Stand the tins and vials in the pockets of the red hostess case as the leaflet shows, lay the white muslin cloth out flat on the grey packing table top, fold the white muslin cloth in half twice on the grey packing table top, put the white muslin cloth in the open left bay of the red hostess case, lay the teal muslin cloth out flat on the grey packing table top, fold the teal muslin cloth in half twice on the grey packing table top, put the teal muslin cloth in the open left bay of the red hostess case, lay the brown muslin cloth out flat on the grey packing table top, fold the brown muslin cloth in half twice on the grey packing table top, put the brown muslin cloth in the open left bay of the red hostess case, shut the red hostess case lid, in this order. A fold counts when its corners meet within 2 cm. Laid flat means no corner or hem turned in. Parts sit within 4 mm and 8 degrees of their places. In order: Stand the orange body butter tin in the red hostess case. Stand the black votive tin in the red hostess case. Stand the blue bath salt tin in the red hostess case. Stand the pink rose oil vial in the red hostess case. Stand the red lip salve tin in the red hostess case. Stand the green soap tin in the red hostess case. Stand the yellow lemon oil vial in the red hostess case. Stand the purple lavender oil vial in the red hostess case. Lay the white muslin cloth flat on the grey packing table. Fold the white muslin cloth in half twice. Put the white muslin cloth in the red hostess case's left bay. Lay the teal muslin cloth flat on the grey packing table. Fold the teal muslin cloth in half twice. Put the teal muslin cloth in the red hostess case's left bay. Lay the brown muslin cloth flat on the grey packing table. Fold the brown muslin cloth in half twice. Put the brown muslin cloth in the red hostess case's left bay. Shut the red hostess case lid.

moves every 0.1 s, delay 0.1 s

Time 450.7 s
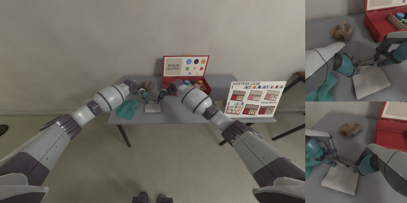C548 R520674408456585471500533595000t521555653i524576655m509555582e610618304 L495675410544585470500467406000t521456655i525436655m508444579e401611310 E500548

R500503497499500499500e502498501 L500502498499500500500
R500502498499500500500 L500502498
L500501499499500500500
hold
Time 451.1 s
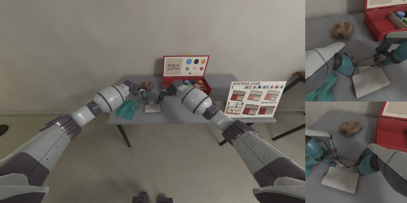C548 R520675407456585470500534594000t521555653i524576655m509555582e610617304 L496676409544585469500466406000t521456655i525436655m508444579e401611309 E500548

hold
hold
R500500501499500500500 L500501501
L500501502499500500500
R500501502499500500500 L500501503
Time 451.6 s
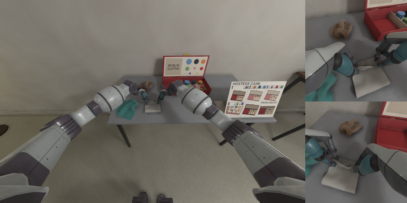C548 R520675407456585469500534594000t521555653i524576655m509555582e610617304 L495676409544584469500466406000t521456655i525436655m508444579e401611310 E500548

R501502503498500500500 L500501503498500500500
R501501504497500500500 L499501503497500500500
R501500505497500500500 L499501505497500500500
R501501504497500500500 L500501505498500500500
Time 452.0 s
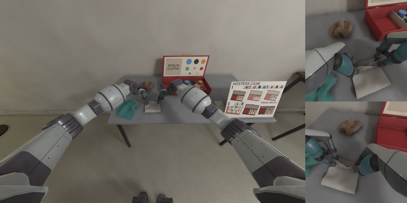C548 R521675408456584467500537593000t521555653i524576655m509555582e609617306 L495676410544583466500463407000t521456655i525436655m508444579e403611311 E500548

R500501503498500500500 L500502503498500500500
R500501502499500500500 L499501502
R500500502499500500500 L499501501499500500500
L500501501
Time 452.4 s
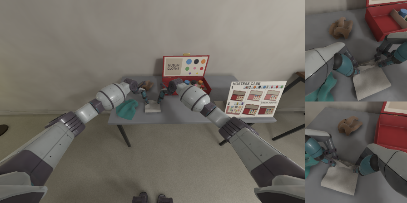C548 R521676409456582464500540592000t521555653i524576655m509555582e607616307 L495677412544582464500460408000t521456655i525436655m508444579e405610313 E500548

hold
hold
hold
Rt501503499 Lm500500501
Rt500498499i500498499m500500503 Lt501493498i500503499m500501504
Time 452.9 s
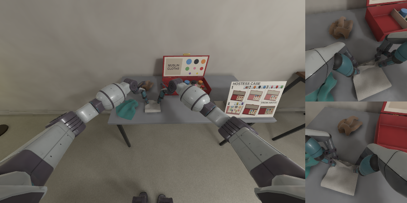C548 R521676409456582464500540591000t521555653i524576655m509555582e607616308 L495677412544582464500460409000t521456655i525436655m508444579e405610313 E500548

Rt500488500i500502500m500499506 Lt501502499i499491501m500500507
Rt500484500i499505500m500500505 Lt501509498i499490499m500500507
Rt500483501m500498506 Lt501509499i498481501m500500508
Rm500499505 Li498483500m500500507
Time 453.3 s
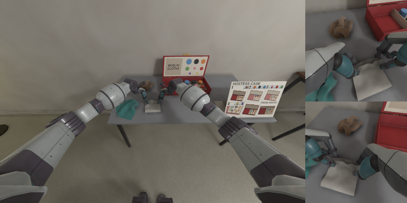C548 R521676409456582464500540591004t522543653i523579655m509554587e607616308 L495677412544582464500460409002t521460653i524430655m508445587e405610313 E500548

Li499491500m500501505
Rt500498500m500501502 Lm500500502
Rm500501502
hold
hold
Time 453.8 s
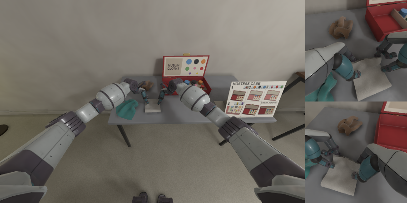C548 R521676409456582464500540591012t521535653i523581655m509554593e607616308 L495677412544582464500460409013t522466653i523418655m509445593e405610313 E500548

hold
R500499500 L500499500
hold
R500499501 L500498501
R500499501 L499498502
R501498502 L499498502
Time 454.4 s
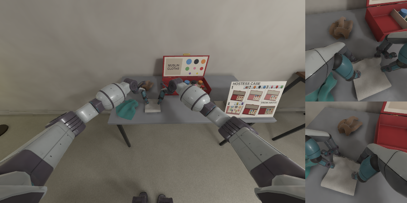C548 R521675410456582464500540591012t521535653i523581655m509554593e607616308 L495677412544582464500460409013t522466653i523418655m509445593e405610313 E500548

R502498503 L499498503
R501498505 L499499504
R501498506 L498498506
R502498508 L498498508
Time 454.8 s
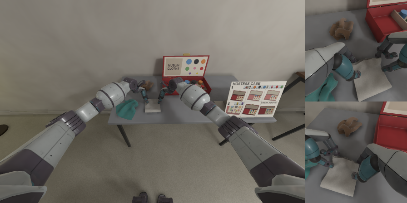C548 R521674411456582464500540591012t521535653i523581655m509554593e606615309 L495676414544582464500460409013t522466653i523418655m509445593e406610314 E500548

R503497509 L497496509
R503495509 L497495509
R504493508 L496493508
R504490507 L496490507
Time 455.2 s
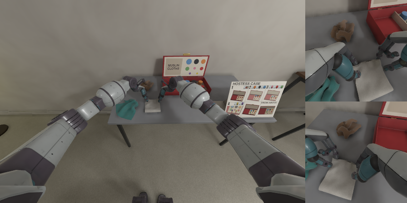C548 R522673414456582464500541591012t521535653i523581655m509554593e605614311 L493674417544582464500460409013t522466653i523418655m509445593e407608315 E500548

R504485505 L496485505
R503481503 L496481503e494489504
R503478500 L497478500
R502479498 L497478498
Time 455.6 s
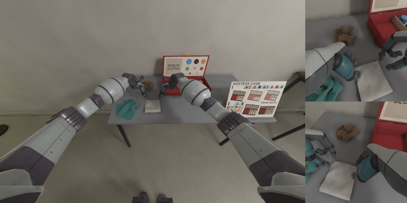C548 R524667417456582464500540591012t521535653i523581655m509554593e605611312 L492668419544582464500460409013t522466653i523418655m509445593e406605317 E500548

R502487498 L499488498
R500496499
L500500501
hold
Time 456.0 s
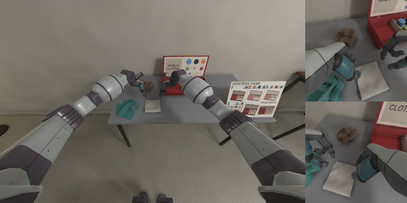C548 R525661417456582464500540592012t521535653i523581655m509554593e607610313 L491663419544582464500460408013t522466653i523418655m509445593e404603318 E500548

hold
hold
R499500499501500499500t500496500i500503500 L499499499501501500500
R499500498t500493500i499507500 L498498498502502500500
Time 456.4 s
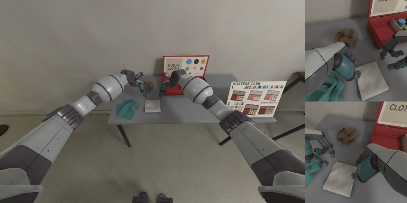C548 R525661416456582464500540591012t521535653i523581655m509554593e607609313 L491663419544582464500460409013t522466653i523418655m509445593e404603318 E500548

R498500497501499498500t500493500i499507500 L496497497503504500500
R497500497502499498500t500495500i499505500 L495496495504506501500
R495499496503499497500 L494495494505507501500
R495500495503499497500 L494495494505507500500
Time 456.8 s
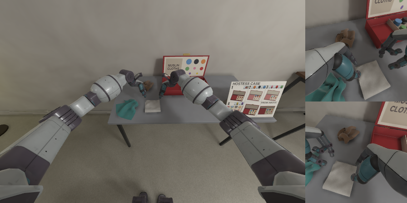C548 R524661416458584465500538592023t521528653i522588655m509554593e607610312 L490661418541584465495464407013t522466653i523418655m509445593e402603316 E500548

R495500495503499497500 L493495494506507500500
R496500495503499497500 L493496494506508501500
R496500495503499497500 L493495493506508500500
R495501495503498497500e503498500 L493495493506507500500
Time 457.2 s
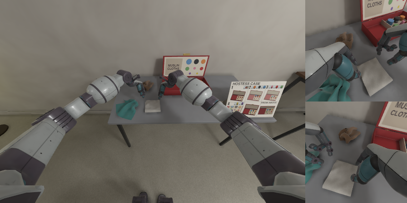C548 R522661414462587468501535594024t521527653i522589655m509554593e608610312 L487660416537587468486471405013t522466653i523418655m509445593e397603313 E500548

R495501495503498497500 L493496493506507500500
R495500496503499497500 L493496493505508500500
R496501496503499497500 L493496492505508500500
R495502496503499497500 L493496492506508499500
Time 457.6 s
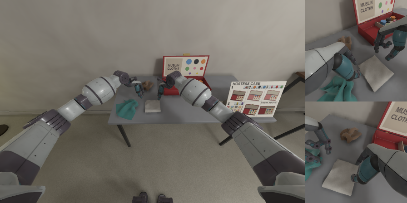C548 R520662412468590472500530596024t521527653i522589655m509554593e609610311 L483657413533590472474480405013t522466653i523418655m509445593e391603310 E500548

R495501496503499496500 L492497492506507499500
R495501495503499496500 L493497492506507499500
R495501496503499497500 L493497492506508499500
R495502496503500497500 L493498492505508499500
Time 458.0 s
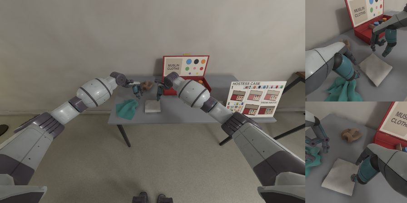C548 R518662410473593476500525597024t521527653i522589655m509554593e609610311 L480656409531592477463489408013t522466653i523418655m509445593e386603305 E500548

R495502496503500497500 L493498492505507499500e488497491
R495502496503499497500 L493499492506507499500
R495502496503499496500 L493499491506508498500
R495503496503499496500 L493500491505508498500
